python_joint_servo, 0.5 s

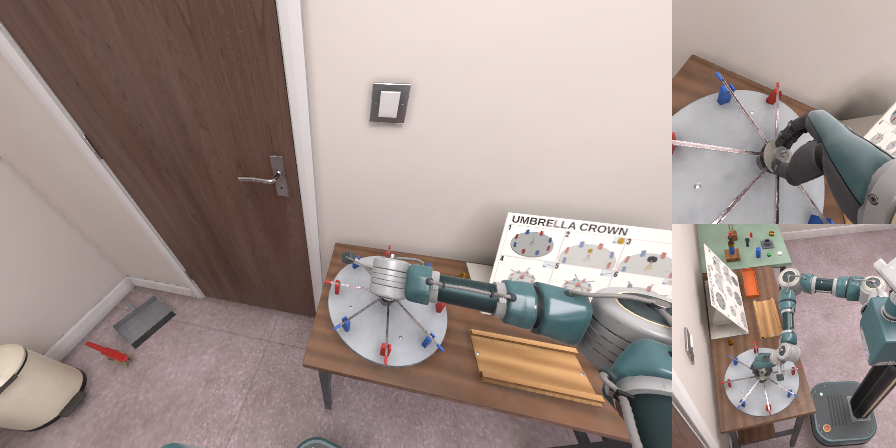R joints 78 25 -102 110 37 -87 105, 512 9 79, 2 0 -100, 97 -22 2, 21, tips 16 28 124, 24 62 125, 6 67 125, -10 43 56, -22 41 51. Torso joints 660. Base. Camera 132 27 639, 70 26 -67, 34 -94 0
arm.servo_j([1.366, 0.439, -1.773, 1.920, 0.639, -1.521, 1.839])
arm.gripper.move(0.021)
arm.move_thumb(0.016, 0.028, 0.124)
arm.move_index(0.024, 0.062, 0.125)
arm.move_middle(0.006, 0.067, 0.125)
arm.move_ring(-0.010, 0.043, 0.056)
arm.move_little(-0.022, 0.041, 0.051)
torso.move(0.660)
base.move(0.000, 0.000, 0.000)

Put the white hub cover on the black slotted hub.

arm.servo_j([1.366, 0.438, -1.773, 1.917, 0.638, -1.520, 1.838])
arm.gripper.move(0.036)
arm.move_thumb(0.015, 0.022, 0.124)
arm.move_index(0.024, 0.071, 0.125)
arm.move_middle(0.006, 0.072, 0.125)
arm.move_ring(-0.010, 0.040, 0.063)
arm.move_little(-0.021, 0.039, 0.059)
